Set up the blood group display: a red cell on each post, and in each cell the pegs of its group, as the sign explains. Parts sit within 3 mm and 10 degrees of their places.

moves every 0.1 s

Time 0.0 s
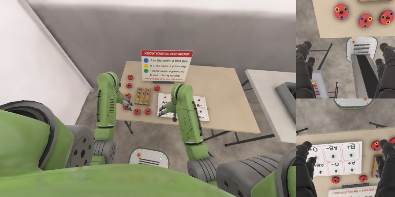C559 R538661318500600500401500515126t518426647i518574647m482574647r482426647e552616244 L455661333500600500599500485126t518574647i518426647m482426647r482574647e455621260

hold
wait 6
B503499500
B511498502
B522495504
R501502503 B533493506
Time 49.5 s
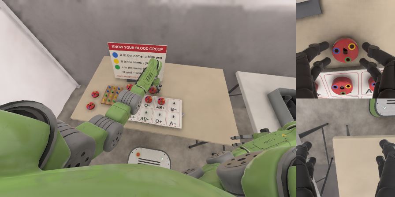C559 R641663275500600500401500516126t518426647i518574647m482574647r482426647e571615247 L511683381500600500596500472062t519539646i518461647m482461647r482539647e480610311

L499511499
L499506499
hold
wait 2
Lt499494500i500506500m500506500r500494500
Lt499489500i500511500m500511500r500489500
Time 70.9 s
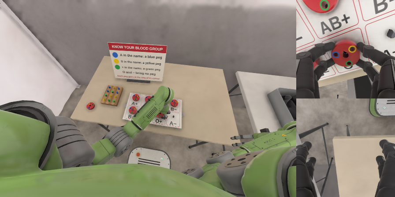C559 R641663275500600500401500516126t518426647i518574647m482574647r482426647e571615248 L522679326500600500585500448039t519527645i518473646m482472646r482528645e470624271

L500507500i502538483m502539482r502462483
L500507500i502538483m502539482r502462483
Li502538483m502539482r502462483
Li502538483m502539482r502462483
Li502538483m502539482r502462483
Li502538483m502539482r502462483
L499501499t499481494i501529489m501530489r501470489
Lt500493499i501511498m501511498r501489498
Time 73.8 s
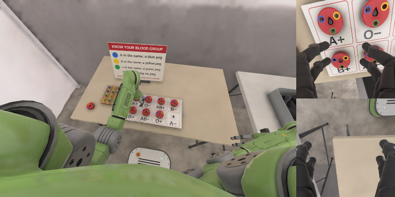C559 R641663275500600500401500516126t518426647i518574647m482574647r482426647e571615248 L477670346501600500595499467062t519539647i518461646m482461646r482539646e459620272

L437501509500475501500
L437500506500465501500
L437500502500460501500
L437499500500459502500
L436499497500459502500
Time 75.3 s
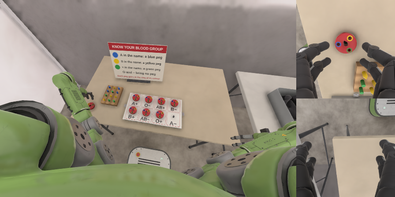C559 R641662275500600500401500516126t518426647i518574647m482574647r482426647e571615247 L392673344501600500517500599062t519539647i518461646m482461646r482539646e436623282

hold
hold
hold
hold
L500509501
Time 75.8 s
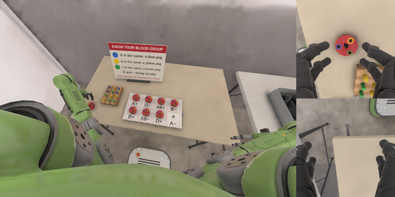C559 R641663275500600500401500516126t518426647i518574647m482574647r482426647e571615248 L391675344500600500516500599062t519539647i518461646m482461646r482539646e435623282

L500517501
L500519501
L500518500
L500515499
L500512499
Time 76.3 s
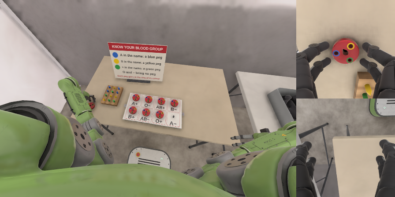C559 R641663275500600500401500516126t518426647i518574647m482574647r482426647e571615247 L391684344500600500516500599062t519539647i518461646m482461646r482539646e436626282

L500506500
hold
hold
hold
Lt500494500i500506500m500506500r500494500
Lt500489500i500511500m500511500r500489500
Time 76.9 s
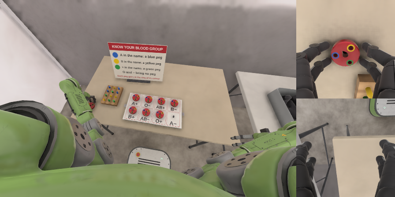C559 R641663275500600500401500516126t518426647i518574647m482574647r482426647e571615248 L391686344500600500516500599056t519536647i518463647m482464646r482536646e436626282

Lt500488500i500512500m500512500r500488500
Lt500495499i500507499m500507499r500493499
Lt500484495i500524493m500524493r500477493
Lt500471488i500540482m500540482r500460482
L500495499t500467485i500545477m500545477r500455477
L500484499t499469486i500542479m500542479r500458479
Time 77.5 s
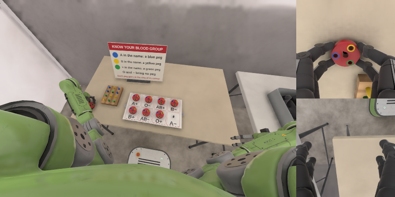C559 R641662275500600500401500516126t518426647i518574647m482574647r482426647e571615247 L391685344500600500516500599039t519527646i518472646m482472646r482527646e436626282

L507473500500504500500t499472488i500540481m500540481r500460481
L517465501499510500500t499474489i500539482m500539482r500462483
L534467502499518500500t499474490i500538483m500538483r500463484
L551477504500526500500
L563490504500532500500
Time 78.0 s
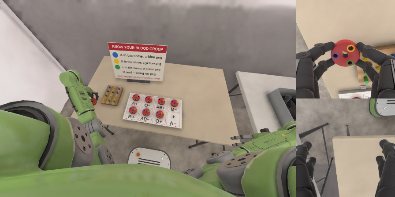C559 R641662275500600500401500516126t518426647i518574647m482574647r482426647e571615248 L404670346499600500540500592039t519527645i518472646m482472646r482527645e442622279

L568500504499534499500
L568505504499534499500t499475491i500537484m500537484r500464485
L567506505500534499500
L568506504500534499500
L568505502500534499500r500465485
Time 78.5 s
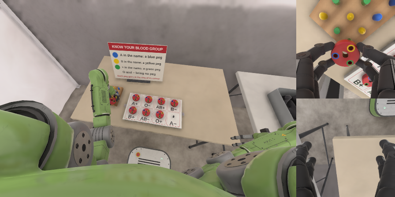C559 R641663275500600500401500516126t518426647i518574647m482574647r482426647e571615248 L436671348499600500582501557039t519527646i518472646m482472646r482527645e452623274

L568504499500534499500i500536485m500536485
L568503497500534499500
L568503494500532499500
L568502491500528499500
L567500487500523499500
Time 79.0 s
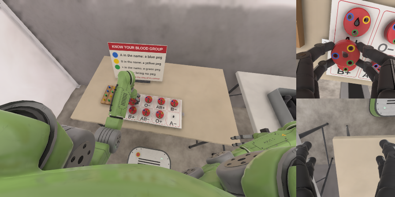C559 R641663275500600500401500516126t518426647i518574647m482574647r482426647e571615248 L475672347499600500600501496039t519527646i518472646m482472646r482527645e459622272

L566499484499519498500
L565498481499517498500
L565497479500516499500
L564496476500516499500
L563495475500516499500
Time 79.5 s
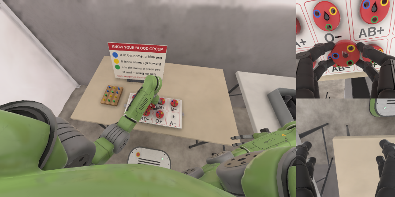C559 R641663275500600500401500516126t518426647i518574647m482574647r482426647e571615248 L507671338499600500594501467039t519527646i518472646m482472646r482527645e468621274

L563495475500516499500
L563497474500516499500
L558502476499515499500t499476491r501466486
L551508479499512499500
L538514484500508499500
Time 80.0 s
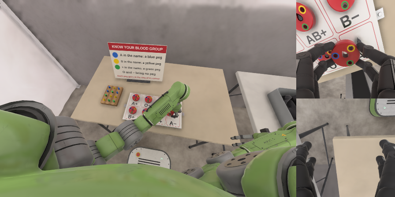C559 R641663275500600500401500516126t518426647i518574647m482574647r482426647e571615248 L541671325499600500581501441039t519527646i518472646m482472646r482527645e482619277

L522519490500504498500
L509516495m501536484r501465485
L502508498
L500502500
hold
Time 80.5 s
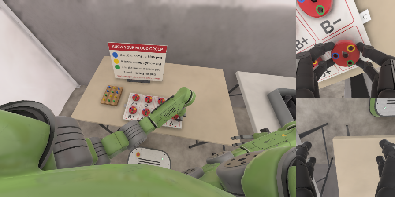C559 R641663275500600500401500516126t518426647i518574647m482574647r482426647e571615248 L547676322500600500578500438039t519527646i518472646m482472646r482527645e485621277

hold
L499505499500501500500
L499510499500502500500
L499511499
L499508500
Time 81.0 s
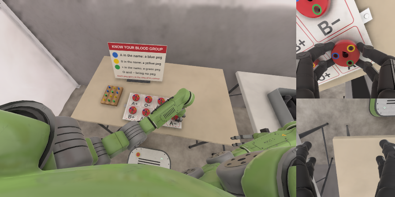C559 R641663275500600500401500516126t518426647i518574647m482574647r482426647e571615248 L547680322500600500577500437039t519527646i518472646m482472646r482527645e485622277

L499507500
L500507500
L500504499
hold
hold
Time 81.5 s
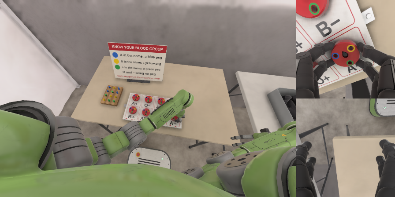C559 R641663275500600500401500516126t518426647i518574647m482574647r482426647e571615248 L547682322500600500577500437041t519528646i518471646m482471646r482528646e485622277

Lt499481494i501528490m501528490r501473490
Lt500494499i500510498m500510498r500490498
Lt500501500i500499500m500499500r500501500
Lt500501500i500499500r500501500
L499502500t500502500i500499500m500499500r500501500
Lt500502500i500499500m500499500r500502500
Lt500506500i500495500m500495500r500506500
Lt499510500i500491500m500491500r500510500
Lt499507500
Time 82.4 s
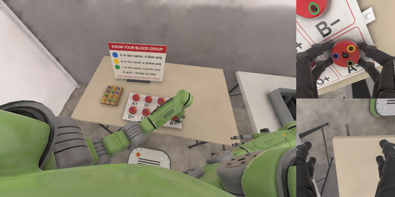C559 R641663275500600500401500516126t518426647i518574647m482574647r482426647e571615248 L547682322500600500577500437054t519535646i518465646m482465646r482535646e485623277

Li500494501m500496501r500504501
L500498499
L500489499i500499500
L498479501i500501500
L489470505500498500500
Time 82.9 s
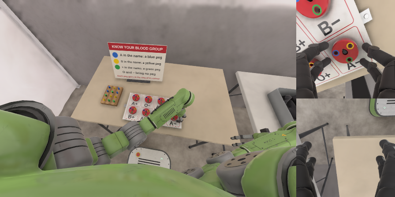C559 R641663275500600500401500516126t518426647i518574647m482574647r482426647e571615248 L547678323500600500577500437062t518539646i518460647m482461647r482539647e485621277

L478467510500495500500
L463473519500491500500
L449483526500487501500
L442492530500484501500
L441498531500484501500
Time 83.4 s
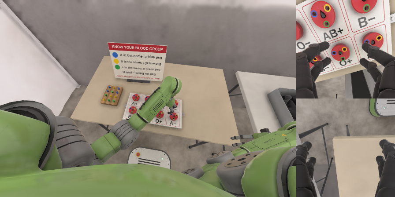C559 R641663275500600500401500516126t518426647i518574647m482574647r482426647e571615248 L526666333501600500588500452062t518539646i518461647m482461647r482539647e475618277

L440501531500484501500
L440501531500484501500
L440500531500484501500
L440500531500484501500
L440501531500484501500
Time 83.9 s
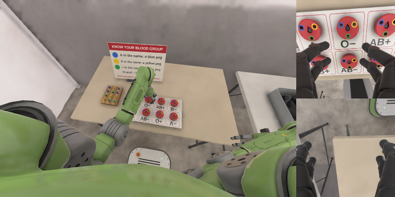C559 R641663275500600500401500516126t518426647i518574647m482574647r482426647e571615248 L495666349501600500598499479062t518539646i518461647m482461647r482539647e465618280

L440501531501484501500
L441501530501484501500
L440500531500484501500
L440500531500485501500
L441501531501485501500
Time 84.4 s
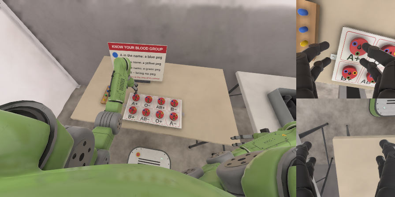C559 R641663275500600500401500516126t518426647i518574647m482574647r482426647e571615248 L464666366501600499600500508062t518539646i518461647m482461647r482539647e458616291

L441501530501484501500
L440500530501484501500
L440500531501484501500
L442502530501485500500
L449506526501487500500
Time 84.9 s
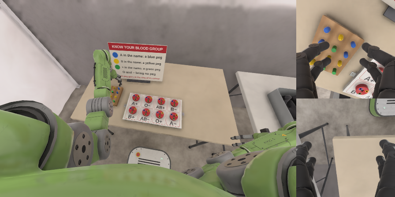C559 R641663275500600500401500516126t518426647i518574647m482574647r482426647e571615247 L436666380500600499594500533062t518539646i518461647m482461647r482539647e446611307

L457510522501490501500
L471514515501494501500
L484515508
L493511503
hold
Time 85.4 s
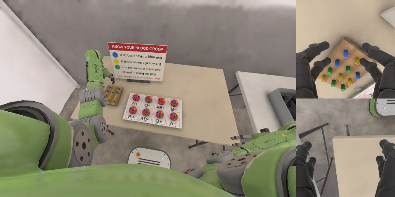C559 R641663275500600500401500516126t518426647i518574647m482574647r482426647e571615247 L419673388500600499589500545062t518539646i518461647m482461647r482539647e439608314

hold
hold
Lt500497501i500503500m500503500r500497500
L500501499t500492501i500508500m500508500r500492500
L500502499t500488501i500512500m500512500r500488500
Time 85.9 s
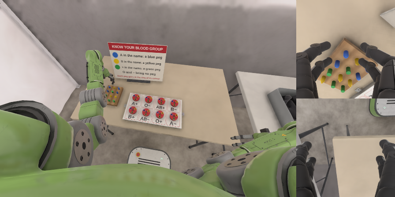C559 R641663275500600500401500516126t518426647i518574647m482574647r482426647e571615247 L419673389500600500589500545052t518533647i518465647m482466647r482534647e439608314

Lt500488500i500512500m500513500r500488500
L501501500t500489500i500512500m500512500r500488500
L501502500i500506500m500506500r500494500
L501503499i500506500m500505500r500495500
L500504499t500496498i500505498m500506498r500494498
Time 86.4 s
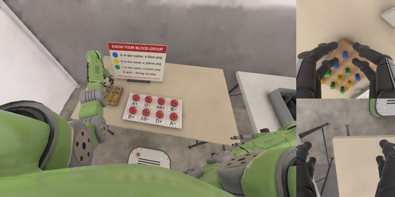C559 R641663275500600500401500516126t518426647i518574647m482574647r482426647e571615247 L419674389500600500589500545026t518520647i518478647m482479647r482521647e439609314

L500508499t500499500i500502500m500502500r500498500
L500512499
L500514499
L500512499t500501500
L500507499
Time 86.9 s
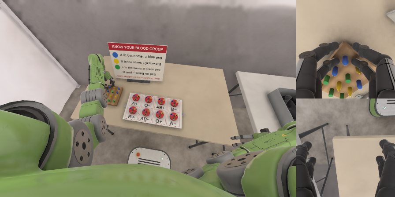C559 R641663275500600500401500516126t518426647i518574647m482574647r482426647e571615247 L419680389500600500589500545024t518520647i518479647m482480647r482520647e439610315

hold
hold
Lt500497500i500503500m500504500r500497500
Lt500495500i500505500m500506500r500495500
Lt500495500i500505500r500494500
Lt500495500i500506500m500506500r500494500
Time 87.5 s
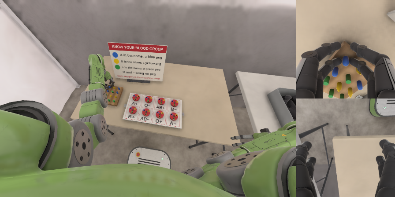C559 R641663275500600500401500516126t518426647i518574647m482574647r482426647e571615247 L419680389500600500589500545017t518516647i518483647m482484647r482516647e439610315

Lt500495500i500506500m500506500r500494500
Lt500495500i500506500m500506500r500494500
Lt500495500i500506500m500501499r500499499
Lt500495500i500506500
Lt500495500i500506500r500500499
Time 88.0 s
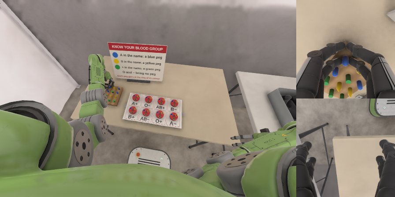C559 R641663275500600500401500516126t518426647i518574647m482574647r482426647e571615247 L419680389500600500589500545001t518508647i518492647m482486647r482514647e439610315

Lt500499499i500503498m500506498r500494498
L500499499t500496497i500507496m500511496r500489496
L500496500m500510497
L499491500t500498499i500503498m500507498r500492498
L499486499r500493498
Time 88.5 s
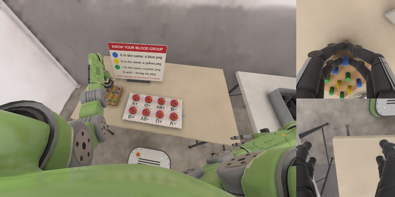C559 R641663275500600500401500516126t518426647i518574647m482574647r482426647e571615247 L419678389500600500589500545000t518507646i518494646m482487647r482513647e439610314

L501482498
L507475497i500503499
L515469493
L532473486
L549482479
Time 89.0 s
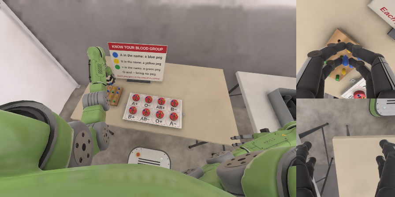C559 R641662275500600500401500516126t518426647i518574647m482574647r482426647e571615247 L427665386500600501589500545000t518507646i518494646m482487647r482513647e443609310

L559491475
L562497474
L563502474
L560506475
L552512478
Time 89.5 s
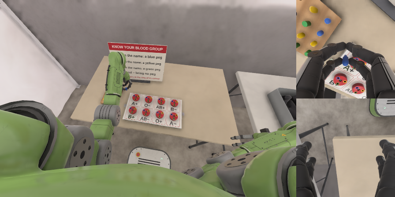C559 R641663275500600500401500516126t518426647i518574647m482574647r482426647e571615247 L461664372499600501589500545000t518507646i518494646m482487647r482513647e456615297

L543518482
L527522488
L513521494
L504513497
L501504499
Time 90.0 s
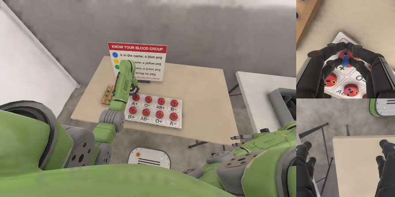C559 R641663275500600500401500516126t518426647i518574647m482574647r482426647e571615247 L471673368500600500589500545000t518507646i518494646m482487647r482513647e460621293

hold
hold
L499501500
L499503500
L499505499
L500505499
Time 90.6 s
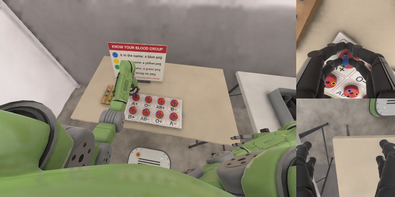C559 R641663275500600500401500516126t518426647i518574647m482574647r482426647e571615247 L471674368500600500589500545000t518507646i518494646m482487647r482513647e460621293

L500505499
L500505499
hold
hold
hold
L499503500
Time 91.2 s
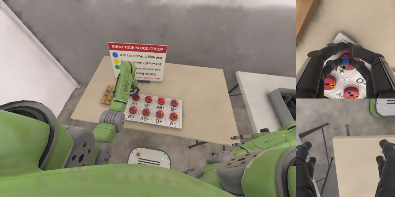C559 R641663275500600500401500516126t518426647i518574647m482574647r482426647e571615247 L472676368500600500589500545000t518507646i518494646m482487647r482513647e460622292

L499505500
L499505499
L500505499
hold
hold
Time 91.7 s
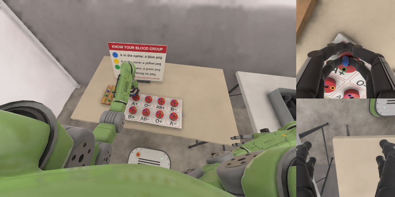C559 R641663275500600500401500516126t518426647i518574647m482574647r482426647e571615248 L471678368500600500589500545000t518507646i518494646m482487647r482513647e460623293

hold
Lt500500499i500502499m500506498r500494498
Lt500505500i500496500m500501499r500499499
Lt500511501i500489501m500495500r500505500
Lt500512501i500487501m500493500r500507500
Lm500493500r500507500
Lm500493500r500507500
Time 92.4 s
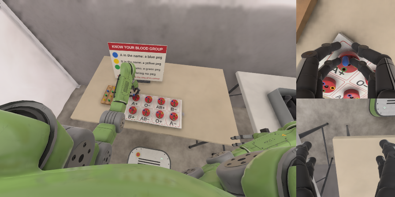C559 R641663275500600500401500516126t518426647i518574647m482574647r482426647e571615248 L471678368500600500589500545021t518519647i518482647m482483646r482518646e460623292

hold
Li500499500m500496500r500504500
L499495500m500501500
L499485500
L496478497500494500500r500499500
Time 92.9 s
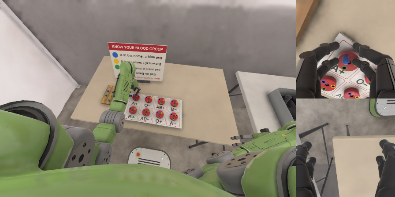C559 R641663275500600500401500516126t518426647i518574647m482574647r482426647e571615247 L471675368500600500589500545024t518520647i518480647m482479646r482523646e460622293

L489476492500483500500r500498500
L484481490500472500500
L482488489500463500500r500498500
L483495489499457500500
L484498490499456500500
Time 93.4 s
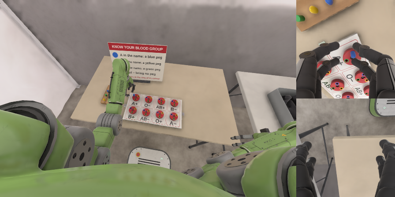C559 R641663275500600500401500516126t518426647i518574647m482574647r482426647e571615248 L464667364500600500553500585024t518520647i518480647m482480646r482520646e458622289

L485498492500456500500
L486499491500456500500
L486500491499456500500
L486500491499455500500
L486500491500455500500
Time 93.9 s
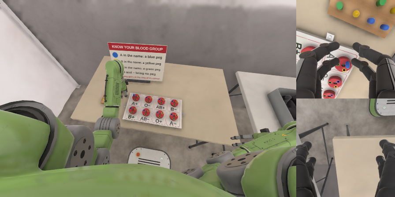C559 R641663275500600500401500516126t518426647i518574647m482574647r482426647e571615248 L456666359500600500474500597024t518520647i518480647m482480646r482520646e455625285

L486501491500456500500
Re500501500 L485501491499456500500e496500493
L486501491499456500500e497499494
L486501491500456501500e497499492
L486502491500456501500e497502494
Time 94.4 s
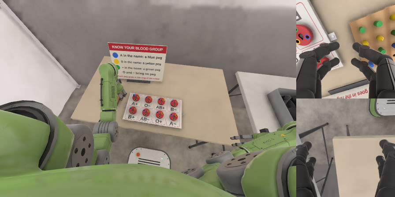C559 R641663275500600500401500516126t518426647i518574647m482574647r482426647e571616248 L450667355500600500416500554024t518520647i518480647m482480646r482520646e453627281

Re500501500 L485502491500456500500e497500493
L485504491500456500500e497503494
L485505491500459500500e497503493
L485508490500464500500e497504492
L486510491500472500500
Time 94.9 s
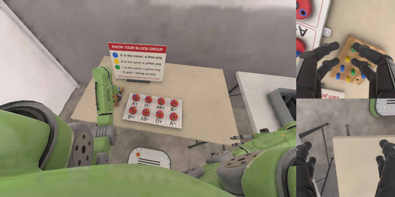C559 R641663275500600500401500516126t518426647i518574647m482574647r482426647e571616248 L441669350500600500404500473024t518520647i518480647m482480646r482520646e452629277

L489514493500481500500
L493512496500489500500
hold
hold
hold
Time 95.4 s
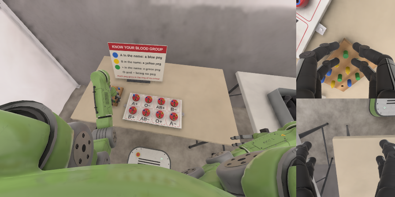C559 R641663275500600500401500516126t518426647i518574647m482574647r482426647e571616248 L438673348500600500411500455024t518520647i518480647m482480646r482520646e451631275

L499507500
L498513500
L499514500
L500512500
L500510500
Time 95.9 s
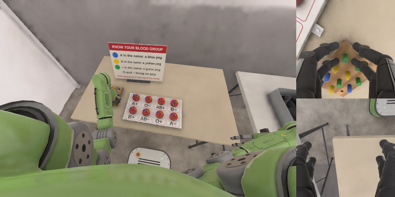C559 R641663275500600500401500516126t518426647i518574647m482574647r482426647e571616248 L438678348500600500411500455024t518520647i518480647m482480646r482520646e451633274

L500508499
L500505499
hold
hold
hold
Lt500495500i500505500m500505500r500496500
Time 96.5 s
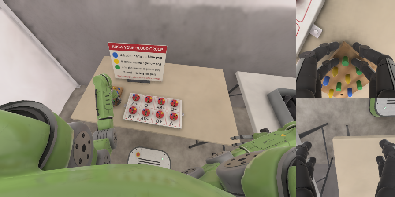C559 R641663275500600500401500516126t518426647i518574647m482574647r482426647e571616248 L438680348500600500411500455024t518520647i518480647m482480646r482520646e452634274

hold
Lt500495500i500505500m500505500r500496500
Lt500495500i500505500m500505500r500496500
Lt500495500i500505500m500505500r500496500
Lt500495500i500505500m500505500r500496500
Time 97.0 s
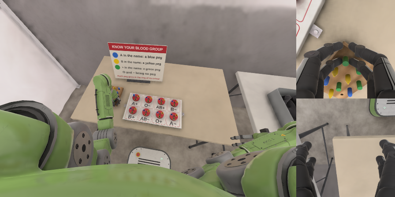C559 R641663275500600500401500516126t518426647i518574647m482574647r482426647e571616248 L438680348500600500411500455009t518512647i518487647m482486647r482515646e452634274

Lt500495500i500505500m500501500r500501500
Lt500495500i500505500m500500499r500501500
Lt500495500i500505500
Lt500499499i500503498m500505498r500496499
L499498500t500496498i500508496m500511497r500490497
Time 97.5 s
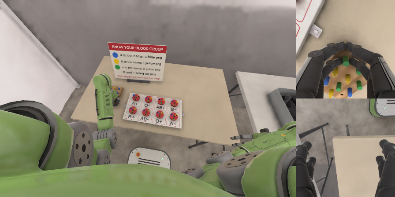C559 R641663275500600500401500516126t518426647i518574647m482574647r482426647e571616248 L438680348500600500411500455000t518506647i518493647m482487646r482515647e452634274

L499494500t500492495i500513493m500516494r500484494
L500490500t500493496i500510495m500513495r500487495
L500486499t500499499i500502499m500505498r500495498
L503479499
L509471500t500500499
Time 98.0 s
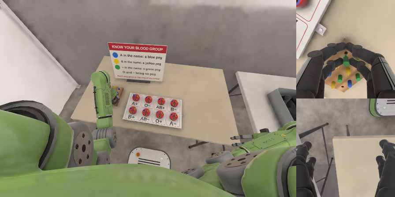C559 R641663275500600500401500516126t518426647i518574647m482574647r482426647e571616248 L439672348500600500411500455000t518507646i518494646m482489646r482514646e452632275

L524470503i500502499
L544477504
L558487505t500498500
L563497506i500502499
L559506506
